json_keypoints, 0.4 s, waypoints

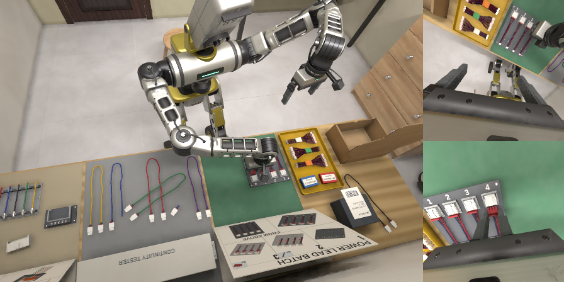R 485 45 35, 0 0 -100, -23 -97 0, 21. L 367 226 305, 0 0 -100, 0 -100 0, 110. Base. Camera 685 -325 914, -39 26 -88, 43 90 8
{"right": {"points": [485.3, 44.4, 155.2, 490.1, 64.6, 35.3, 480.8, 24.7, 35.2]}, "left": {"points": [367.3, 226.0, 425.1, 367.4, 161.0, 305.1, 367.4, 291.0, 305.1]}, "base": [0.0, 0.0, 0.000]}

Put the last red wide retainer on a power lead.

{"right": {"points": [487.3, 43.4, 154.2, 489.8, 53.4, 34.2, 485.3, 33.9, 34.2]}, "left": {"points": [367.4, 226.1, 425.0, 367.5, 161.1, 305.0, 367.4, 291.1, 305.0]}, "base": [0.0, 0.1, 0.000]}
